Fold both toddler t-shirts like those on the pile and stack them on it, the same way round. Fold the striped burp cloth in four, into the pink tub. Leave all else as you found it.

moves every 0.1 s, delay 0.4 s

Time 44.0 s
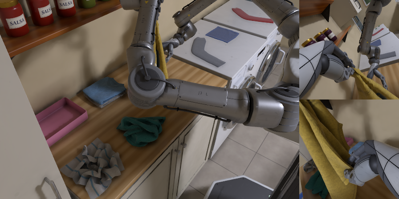C542 R515681517488558419401500515000t518547630i524562633m506564633r489565632e605593550 L502617505512593535470537412000t519448631i526436637m507438636r489446631e498612385

Rt502524487i497481493m499494498r500497500 Lt503471483
Rt502524487m499493498 Lt503471483
Rt502524487i496480492r500498500 Lt503471483
Rt502525486i497480491r500498500 Lt503472483
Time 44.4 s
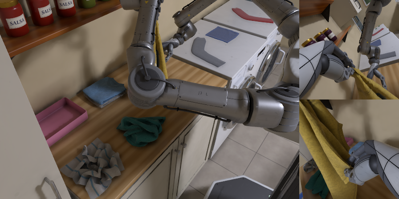C542 R515681517488558419401500515000t519549630i525562634m507561633r489562632e605593550 L502617505512593535470537412000t519448631i526436637m507438636r489446631e498612385

Rt503526486i497479491m500493497 Lt503472483
Rt503526486 Lt503471483
Rt503526486r500499500 Lt503471483
Rt503526486i497478490 Lt503471483
Rt503526486r500499500 Lt503472483
Rt503526486m500492497 Lt503472483
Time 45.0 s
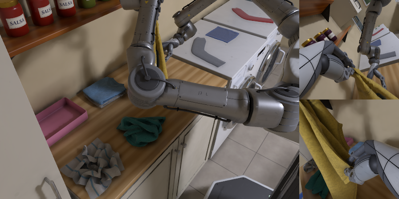C542 R515681517488558419401500515000t519550630i525562635m506559633r489558632e605593550 L502617505512593535470537412000t519448631i526436637m507438636r489446631e498612385

Rt503525486r500499500 Lt503471483
Rt503525486 Lt503471483
Rt503525486i495477490 Lt503471483
Rt503525485r500499500 Lt503472483
Rt503526486 Lt503472483
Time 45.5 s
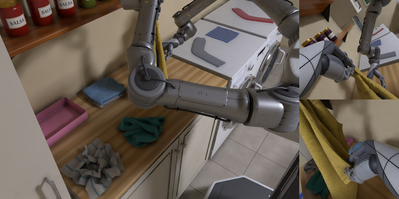C542 R515681517488558419401500515000t519552630i526562635m506559633r489557632e605593550 L502617505512593535470537412000t519448631i526436637m507438636r489446631e498612385

Rt503526485 Lt503471483
Rt503526485i499475489m500492496 Lt503471483
Rt503526485 Lt503471483
Rt503526485 Lt503472483
